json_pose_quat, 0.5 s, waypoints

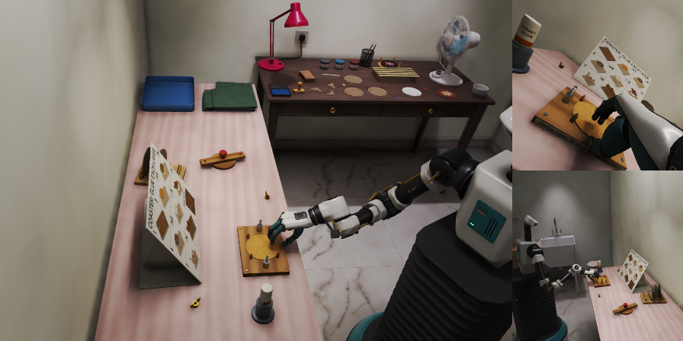R 497 -397 43, 39 -17 -90, 82 -39 43, 29, tips 15 25 124, 23 69 125, 6 69 126, -10 40 66, -22 39 59. Base. Camera 1144 349 1079, -46 -65 -61, -85 52 8
{"arm": {"position": [0.497, -0.397, 0.043], "rotation": [0.181, 0.824, 0.523, 0.123], "gripper": 0.029, "thumb": [0.015, 0.025, 0.124], "index": [0.023, 0.069, 0.125], "middle": [0.006, 0.069, 0.126], "ring": [-0.010, 0.040, 0.066], "little": [-0.022, 0.039, 0.059]}, "base": [0.000, 0.000, 0.000]}

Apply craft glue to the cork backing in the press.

{"arm": {"position": [0.474, -0.388, 0.086], "rotation": [0.250, 0.805, 0.512, 0.164], "gripper": 0.030, "thumb": [0.015, 0.024, 0.124], "ring": [-0.010, 0.040, 0.065], "little": [-0.021, 0.039, 0.059]}}
